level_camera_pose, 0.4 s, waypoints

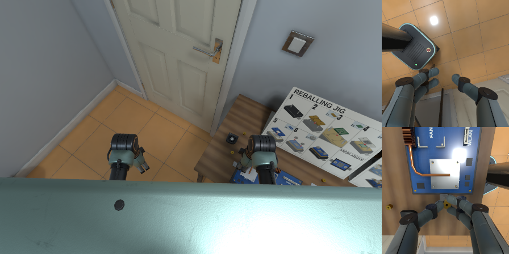R 231 787 201, 0 100 0, -48 0 -88, 4, tips 0 -11 145, 12 10 146, -12 10 146. L -224 790 199, -3 100 -3, -62 1 78, 24, tips 0 21 145, 12 -20 147, -12 -20 146. Base. Camera 872, 0 90 44, 100 0 0
R558697300500600500452500412004t500500500i500500500m500500500 L444698300497600497438501578024t500500500i500500500m500500500 B500500500

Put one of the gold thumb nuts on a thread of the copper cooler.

R560701291500600500472500404000t500508497i500494498m500495498 L444698300498600497438501579023
